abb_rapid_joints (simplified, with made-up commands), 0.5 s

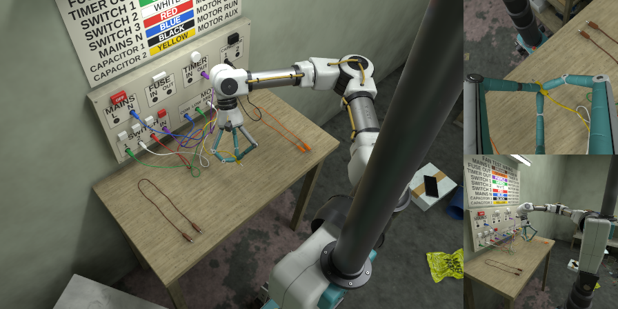R joints 99 49 -92 109 121 -94 43, 455 -163 105, -44 18 -88, 86 35 -36, 8, tips 0 -7 165, 10 5 167, -11 5 167. Torso joints 286. Base. Camera -17 295 1036, 44 -41 -80, -66 -75 1
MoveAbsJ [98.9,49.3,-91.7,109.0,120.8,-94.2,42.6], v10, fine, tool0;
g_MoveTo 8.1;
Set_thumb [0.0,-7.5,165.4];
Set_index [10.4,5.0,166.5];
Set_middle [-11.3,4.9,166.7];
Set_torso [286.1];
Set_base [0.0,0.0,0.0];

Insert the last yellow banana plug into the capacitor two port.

MoveAbsJ [101.5,57.3,-83.6,116.6,106.7,-100.2,-11.0], v200, fine, tool0;
g_MoveTo 0.0;
Set_thumb [0.0,-7.4,165.9];
Set_index [-1.6,4.0,159.5];
Set_middle [0.7,2.8,160.7];
Set_base [0.0,0.1,0.0];
